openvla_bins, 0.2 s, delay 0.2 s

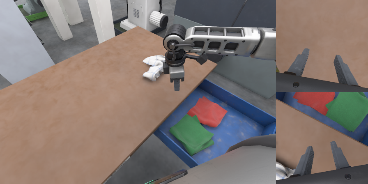R 162 -35 542, 25 60 76, -10 79 -60, 38. L -380 85 311, 0 61 79, -32 -75 58, 55. Base. Head -19 52. Camera 1330, 0 -61 -79

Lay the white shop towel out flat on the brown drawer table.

109 97 142 132 114 87 91 128 128 128 128 128 128 128 128 128 128 128 128
